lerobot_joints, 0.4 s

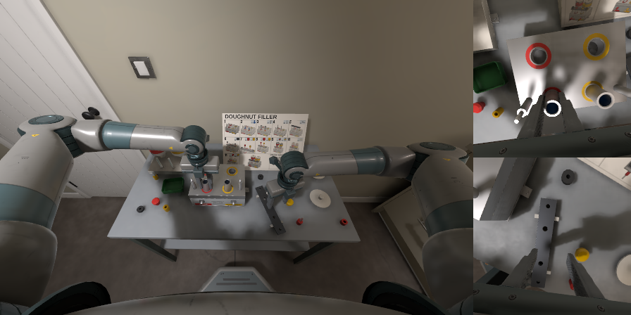R joints 71 42 -98 129 -114 83 -110, 430 -173 70, 0 0 -100, 32 -95 0, 62. L joints 81 35 -98 121 -104 83 -94, 484 127 122, 0 0 -100, -2 -100 0, 29. Torso joints 781. Base. Head 0 49. Camera 134 0 703, 66 0 -75, 0 -100 0
{"right_j1.pos": 71.1, "right_j2.pos": 42.5, "right_j3.pos": -97.7, "right_j4.pos": 128.9, "right_j5.pos": -114.3, "right_j6.pos": 83.2, "right_j7.pos": -109.7, "right_grip.pos": 49, "left_j1.pos": 80.9, "left_j2.pos": 35.0, "left_j3.pos": -97.9, "left_j4.pos": 121.3, "left_j5.pos": -103.6, "left_j6.pos": 82.9, "left_j7.pos": -93.5, "left_grip.pos": 23, "t1.pos": 780.8, "forward.pos": 0.0, "left.pos": 0.0, "turn_left.pos": 0.0, "pan.pos": -0.1, "tilt.pos": 48.7}

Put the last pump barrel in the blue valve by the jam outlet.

{"right_j1.pos": 71.1, "right_j2.pos": 42.5, "right_j3.pos": -97.7, "right_j4.pos": 128.9, "right_j5.pos": -114.3, "right_j6.pos": 83.2, "right_j7.pos": -109.7, "right_grip.pos": 49, "left_j1.pos": 80.8, "left_j2.pos": 34.9, "left_j3.pos": -98.0, "left_j4.pos": 121.2, "left_j5.pos": -103.6, "left_j6.pos": 82.8, "left_j7.pos": -93.6, "left_grip.pos": 32, "t1.pos": 780.8, "forward.pos": -0.1, "left.pos": -0.1, "turn_left.pos": 0.0, "pan.pos": -0.2, "tilt.pos": 48.6}
